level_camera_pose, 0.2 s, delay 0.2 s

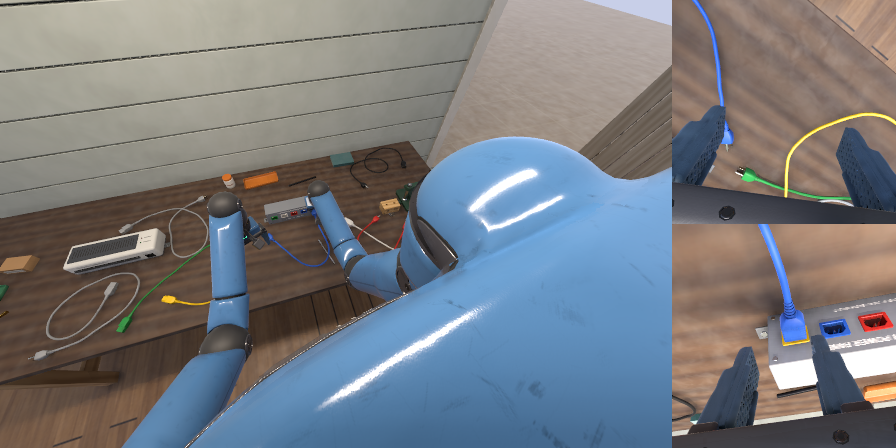R -85 776 617, -11 91 40, -96 0 -28, 46. L -275 659 349, 0 100 0, -76 0 -65, 94. Camera 887, 0 83 56, 100 0 0
R479694404489591540404500472046 L431665337500600500424500435094

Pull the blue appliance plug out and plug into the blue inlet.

R476705407489590541404500472046
